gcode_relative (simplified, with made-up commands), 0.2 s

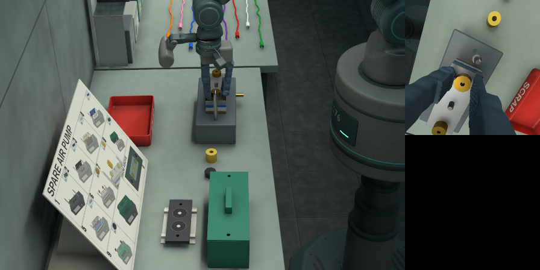R 512 -112 134, -1 0 -100, 98 -19 -1, 29. Camera 965 1348 1146, -22 -77 -60, -95 30 -2

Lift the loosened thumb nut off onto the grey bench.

G91 G1 X-1.0 Y-3.1 Z0.8 A-0.1 B-0.4 C-12.1 S29.0
